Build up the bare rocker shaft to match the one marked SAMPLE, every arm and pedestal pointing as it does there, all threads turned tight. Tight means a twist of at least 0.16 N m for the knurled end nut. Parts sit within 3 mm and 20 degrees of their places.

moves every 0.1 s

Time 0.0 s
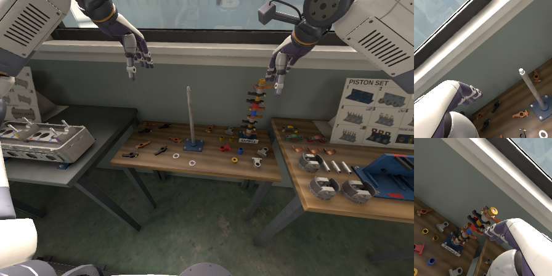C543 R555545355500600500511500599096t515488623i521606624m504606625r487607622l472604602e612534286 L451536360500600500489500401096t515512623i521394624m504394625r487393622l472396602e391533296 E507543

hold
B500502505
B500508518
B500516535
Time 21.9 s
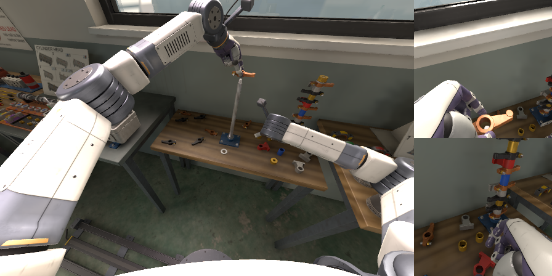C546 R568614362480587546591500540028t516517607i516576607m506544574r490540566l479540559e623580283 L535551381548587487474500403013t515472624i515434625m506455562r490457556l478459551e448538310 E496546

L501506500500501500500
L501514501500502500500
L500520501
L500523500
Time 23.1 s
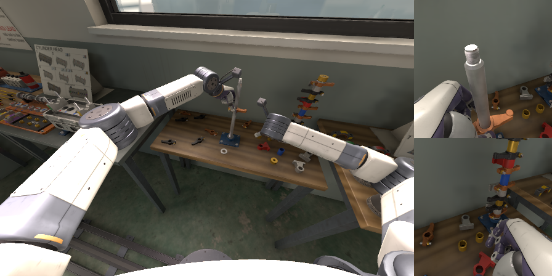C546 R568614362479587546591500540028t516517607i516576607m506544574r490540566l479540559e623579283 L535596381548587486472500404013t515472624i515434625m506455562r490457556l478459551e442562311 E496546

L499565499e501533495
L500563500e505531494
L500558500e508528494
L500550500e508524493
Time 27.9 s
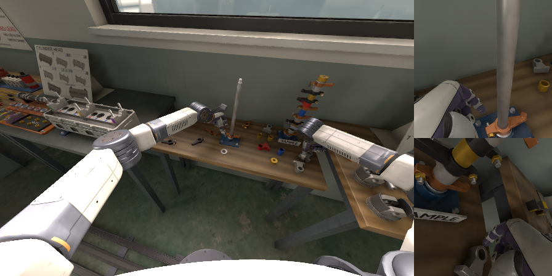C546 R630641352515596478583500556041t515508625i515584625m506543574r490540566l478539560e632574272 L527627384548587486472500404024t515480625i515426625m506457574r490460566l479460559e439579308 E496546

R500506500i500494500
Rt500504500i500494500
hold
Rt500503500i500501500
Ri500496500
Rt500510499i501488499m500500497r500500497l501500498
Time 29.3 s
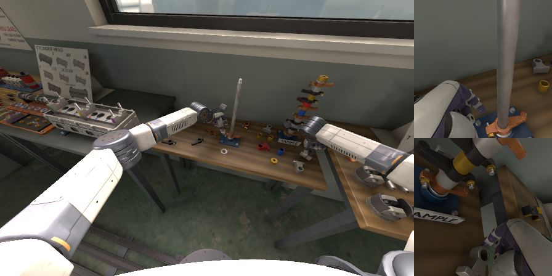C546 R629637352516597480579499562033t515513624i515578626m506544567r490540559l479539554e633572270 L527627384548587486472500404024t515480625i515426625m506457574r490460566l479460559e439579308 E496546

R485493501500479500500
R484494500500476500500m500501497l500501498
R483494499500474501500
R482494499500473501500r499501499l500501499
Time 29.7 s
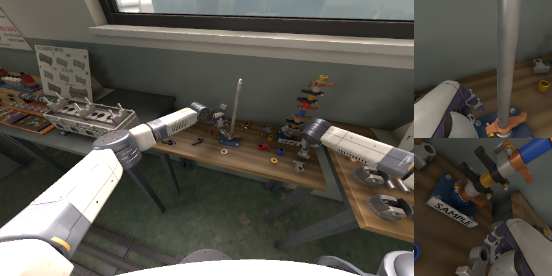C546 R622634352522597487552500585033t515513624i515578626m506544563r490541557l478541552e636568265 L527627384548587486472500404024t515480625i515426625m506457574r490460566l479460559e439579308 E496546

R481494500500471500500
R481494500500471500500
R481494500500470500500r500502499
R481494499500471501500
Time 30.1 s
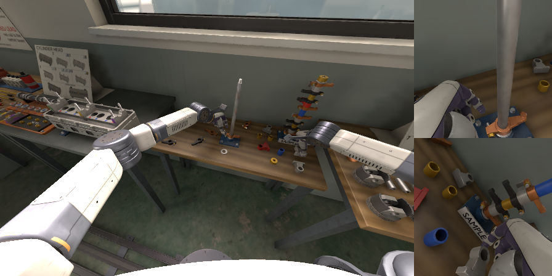C546 R614631353526596497512500599033t515513624i515578626m506545563r490542556l478541551e639565259 L527627384548587486472500404024t515480625i515426625m506457574r490460566l479460559e439579308 E496546

R480494499500471501500
R479495499500471501500
R479495500500471500500
R479496500500471500500
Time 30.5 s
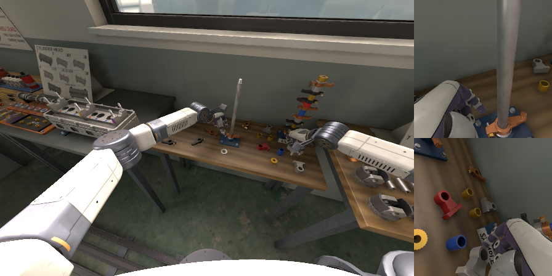C546 R605629353525596508470500595033t515513624i515578626m506545563r490543556l478542551e640563256 L527627384548587486472500404024t515480625i515426625m506457574r490460566l479460559e439579308 E496546

R478497500500471500500
R478497499500471500500
R476497499500470501500
R475498500500470501500
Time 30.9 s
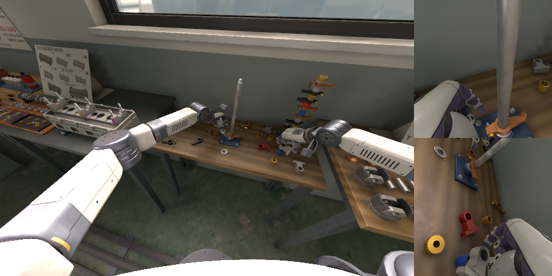C546 R595628353519597517433500574033t515513624i515578626m506545563r490543556l478542551e640563257 L527627384548587486472500404024t515480625i515426625m506457574r490460566l479460559e439579308 E496546

R474500500500471500500
R472501499500470500500e494505517
R471502499500470500500
R470502499500471500500
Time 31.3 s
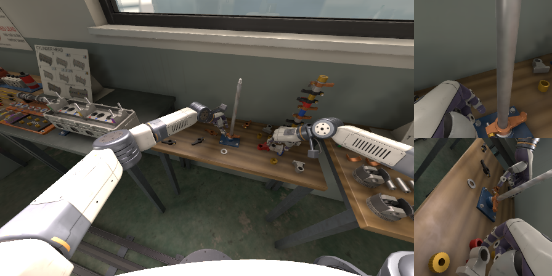C546 R584628353510597524408500540033t515513624i515578626m506545563r490543556l478542551e638565263 L527627384548587486472500404024t515480625i515426625m506457574r490460566l479460559e439579308 E496546

R469504499500471500500
R471505500500472500500
R472508501500473500500
R472511503500474500500
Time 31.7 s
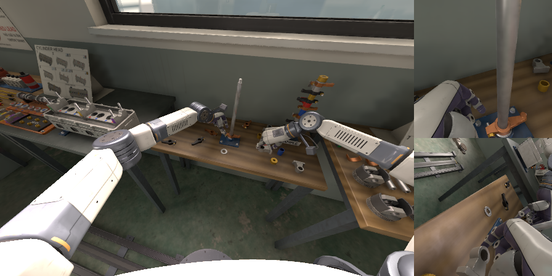C546 R571630353500596526400500500033t515513624i515578626m506545563r490543556l478542551e632571273 L527627384548587486472500404024t515480625i515426625m506457574r490460566l479460559e439579308 E496546

R474513504500476500500
R478514504500480500500
R483514504500484500500e483508521
R491510502500491499500
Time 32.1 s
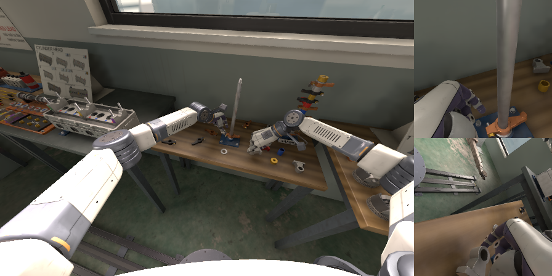C546 R561636354492596525405500470033t515513624i515578626m506545563r490543556l478542551e625576283 L527627384548587486472500404024t515480625i515426625m506457574r490460566l479460559e439579308 E496546

R497503501
hold
hold
R501503499500502500500
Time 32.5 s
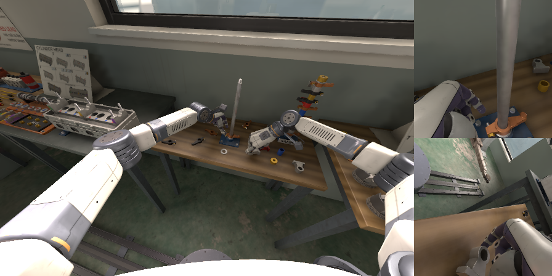C546 R560637355492597525405500467033t515513624i515578626m506545563r490543556l478542551e624576284 L527627384548587486472500404024t515480625i515426625m506457574r490460566l479460559e439579308 E496546

R501507498500504500500
R500511498
R500511499t501515498i501485497
R500508500t500505500i500495500
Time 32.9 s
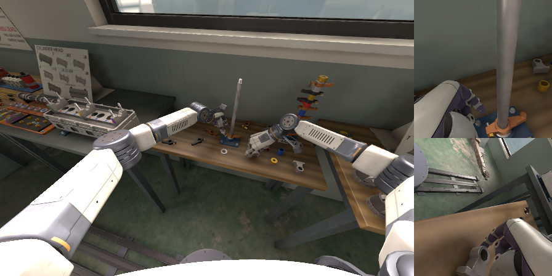C546 R560641354493597525404500471033t515513624i515578625m506545563r490543556l478542551e624578283 L527627384548587486472500404024t515480625i515426625m506457574r490460566l479460559e439579308 E496546

R500504501t500499500i500501500
Rt500497500i500503500
Rt500495500i500505500
Rt500493500i500509500m500499505r500498504l500499502
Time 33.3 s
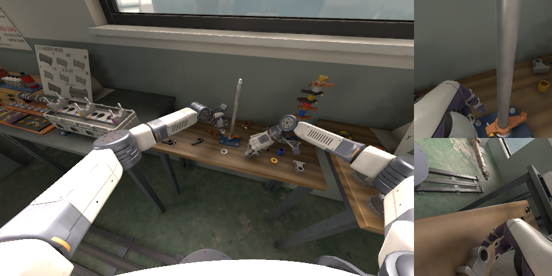C546 R560642354493597525404500471039t515509625i515581626m506545563r490543556l478542551e624578283 L527627384548587486472500404024t515480625i515426625m506457574r490460566l479460559e439579308 E496546

Rt500496500i500507500m500500506l501498505
Rt500499500i500503500m500500506r500498507l500499504
Rm500500506r500500504
Rr500500503l500500502
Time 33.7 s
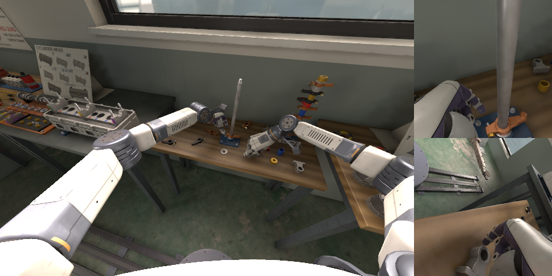C546 R560642354493597525404500471046t515505625i515588626m506544570r490541562l478540556e624578283 L527627384548587486472500404024t515480625i515426625m506457574r490460566l479460559e439579308 E496546

Rm500500503r500500502
R500499500m500500502r500499503l501499503 L498500500t500501500
R500493499t500505500i500495500m500499500r500499501 L488500498500497500500
R500486499499502500500t500501500i500499500m500500501r500500501 L475500496500492500500
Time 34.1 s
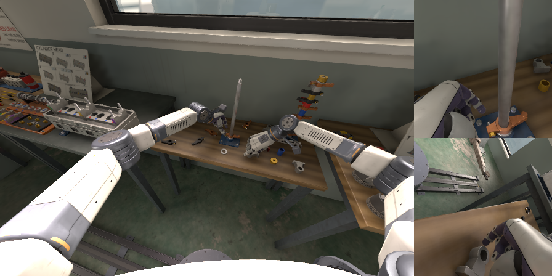C546 R560641354493597525404500471043t515507625i515586626m506543574r490540565l479539559e624578283 L525627383548587487474500403024t515481625i515426625m506457574r490460566l479460559e437579307 E496546

R499485500498507500500t500499500i500502500r500500501l500500501 L458501493500487499500e454496493
R499489500496514500500 L448501491500484499500
R500493500495521499500 L441501491500481500500
R501495501494525499500 L440501490499480500500
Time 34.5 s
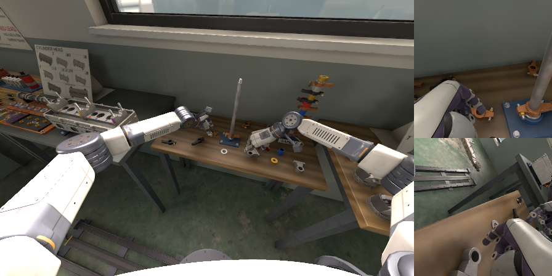C546 R561636354498598521401500489045t515506625i515588626m506544575r490540566l478539560e626575281 L506627380550586499496501400025t515481625i515426625m506457574r490460566l479460559e417578303 E496546

R501495501493527500500e507490494 L439501490499479500500
R501494501493528501500 L439502491500479500500
R501494501493528502500 L441502492500479500500e464502476
R501495501493528503500 L441502492499479500500e467500476
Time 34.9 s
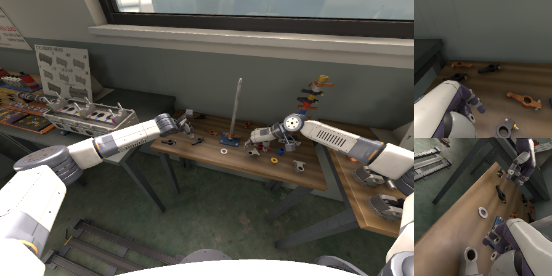C546 R561634354503599511404500529045t515506625i515588626m506544575r490540566l478539560e629571279 L480628377549586514526501404025t515481625i515426625m506457574r490460566l479460559e399580293 E496546

R502495501494528503500 L443502492499480500500e471500477
R502495501494528503500 L447503492500481500500e476502479
R502495500494528504500 L455504494500483500500e481501482
R501495500495529505500 L464507496499486500500
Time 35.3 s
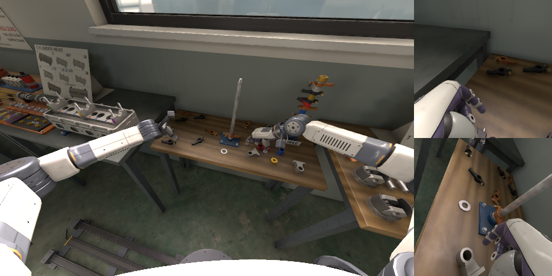C546 R562632354501600501424500564045t515506625i515588626m506544575r490540566l478539560e631569276 L457629374543586527552500415025t515481625i515426625m506457574r490460566l479460559e389581283 E496546

R502495501495528506500 L479514499499490500500
R502496501496529506500 L489519500500494501500
R501496500496528506500 L497514500
R501496499497528507500
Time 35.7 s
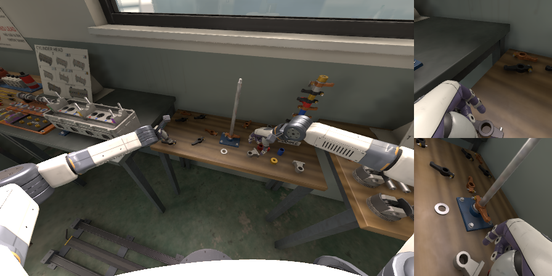C546 R562630354492600496455500589045t515506625i515588626m506544575r490540566l478539560e632568274 L451635374540586530560500420025t515481625i515426625m506457574r490460566l479460559e388583281 E496546

R501496499498528507500
R500497499498528507500
R499498499499528507500
R499498499500529507500
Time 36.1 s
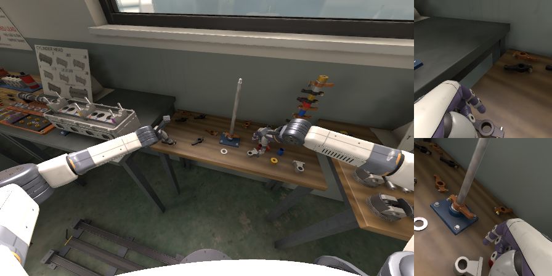C546 R562628354480598499495500600045t515506625i515588626m506544575r490540566l478539560e633570272 L451635374540587530560500420025t515481625i515426625m506457574r490460566l479460559e388583281 E496546

R498498498500528507500
R498498498501528507500
R497499498502529507500e495506507
R496500498503529507500
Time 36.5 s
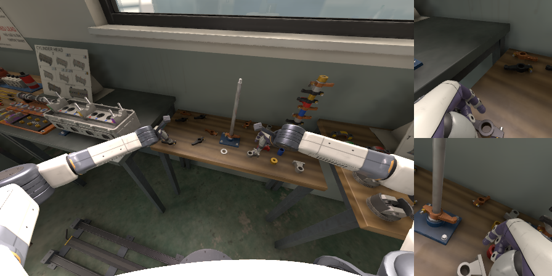C546 R561628354472595511536500593045t515506625i515588626m506544575r490540566l478539560e631573274 L451635374540587530560500420025t515481625i515426625m506457574r490460566l479460559e388583281 E496546

R495500498503527506500
R495501497503526506500
R496501498504526505500
R496502498504525504500
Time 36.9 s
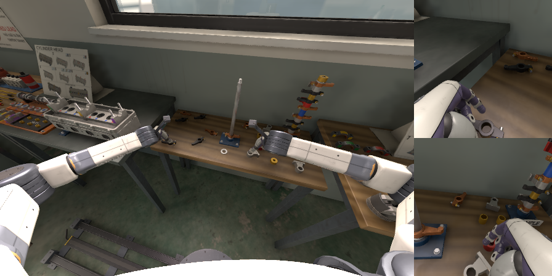C546 R559628353472592527568500573045t515506625i515588626m506544575r490540566l478539560e627579278 L451635374540587530560500420025t515481625i515426625m506457574r490460566l479460559e388583281 E496546

R496502498504524504500
R497503498505523504500
R499506500505521502500e484514513
R500509501504518502500
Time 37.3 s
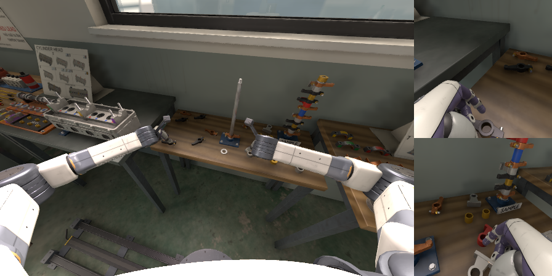C546 R558629353478588542588500547045t515506625i515588626m506544575r490540566l478539560e620586284 L451635374540587530560500420025t515481625i515426625m506457574r490460566l479460559e388584281 E496546

R501514502503514501500
R502517501502510501500
R501512501
hold
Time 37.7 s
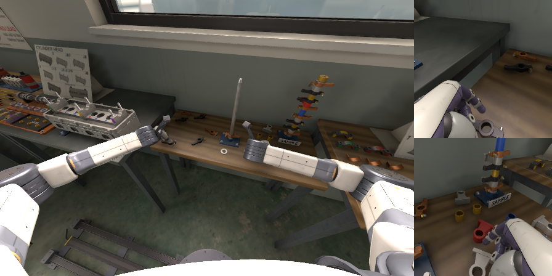C546 R559634354483587547594500533045t515506625i515588626m506544575r490540566l478539560e616590285 L451635374540587530560500420025t515481625i515426625m506457574r490460566l479460559e388583281 E496546

R500500500
hold
R501501500500501500500
R502507500500503500500
R504514501500504500500
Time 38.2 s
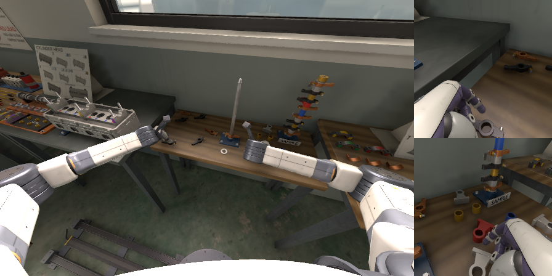C546 R560635354484586548595500531045t515506625i515588626m506544575r490540566l478539560e616591285 L451635374540587530560500420025t515481625i515426625m506457574r490460566l479460559e388583281 E496546

R503517501500503500500
R502517500500502500500t500503500i500497500
R501511500
R500506500t500503500i500497500
